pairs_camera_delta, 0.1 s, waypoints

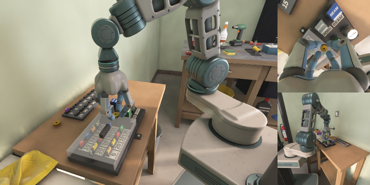R -84 67 511, 2 86 50, 95 14 -29, 30, tips 0 -25 158, 25 0 158, 0 25 158, -25 0 157. Base. Camera 387, -2 -87 -50

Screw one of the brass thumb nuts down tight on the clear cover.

position x=+2 y=+3 z=+2 rotation rx=-0.8 ry=-15.6 rz=-8.9 grip=-1 thumb thumb_x=+0 thumb_y=+1 thumb_z=-1 index index_x=+0 index_y=+0 index_z=+0 middle middle_x=+0 middle_y=+0 middle_z=+0 ring ring_x=+0 ring_y=+0 ring_z=+1 | base forward=+1 left=+0 turn_left=+0.1
